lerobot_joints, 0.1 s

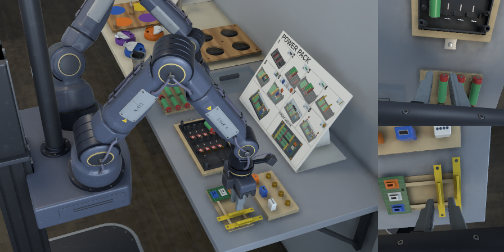R joints 5 30 -22 109 -13 35 -13, 406 -358 67, 0 0 -100, -2 -100 0, 22. L joints 4 43 15 100 -42 48 -52, 476 155 70, 0 0 -100, -100 2 0, 25. Torso joints 525. Base. Camera -120 -1261 1169, 30 72 -63, 93 -37 2
{"right_j1.pos": 5.4, "right_j2.pos": 29.9, "right_j3.pos": -21.7, "right_j4.pos": 109.1, "right_j5.pos": -13.1, "right_j6.pos": 35.1, "right_j7.pos": -12.5, "right_grip.pos": 20, "left_j1.pos": 4.4, "left_j2.pos": 43.4, "left_j3.pos": 15.2, "left_j4.pos": 100.4, "left_j5.pos": -42.3, "left_j6.pos": 48.3, "left_j7.pos": -52.1, "left_grip.pos": 23, "t1.pos": 525.3, "forward.pos": 0.0, "left.pos": 0.0, "turn_left.pos": 0.0}

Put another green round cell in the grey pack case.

{"right_j1.pos": 5.5, "right_j2.pos": 30.0, "right_j3.pos": -21.7, "right_j4.pos": 109.1, "right_j5.pos": -13.1, "right_j6.pos": 35.1, "right_j7.pos": -12.5, "right_grip.pos": 20, "left_j1.pos": 9.6, "left_j2.pos": 40.7, "left_j3.pos": 14.8, "left_j4.pos": 102.6, "left_j5.pos": -42.5, "left_j6.pos": 46.8, "left_j7.pos": -57.0, "left_grip.pos": 23, "t1.pos": 525.3, "forward.pos": 0.1, "left.pos": -0.2, "turn_left.pos": 0.0}
